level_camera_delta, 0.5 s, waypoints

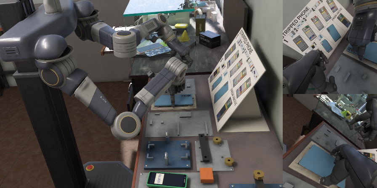R 62 736 1149, -3 100 0, 9 0 100, 57, tips 15 -2 124, 15 96 125, 6 44 74, -10 40 66, -22 39 59. L 117 663 1297, 0 100 0, -86 0 51, 27, tips 16 -17 106, 16 -76 108, 6 -43 74, -10 -40 66, -21 -39 60. Base. Camera 765, -6 52 85, 99 11 0

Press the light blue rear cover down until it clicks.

R503488528500500498501t500500500i500499500m500500500r500500500l500500500 L500500500500500500499t500500500i500500500m499500500r500500499l500500500
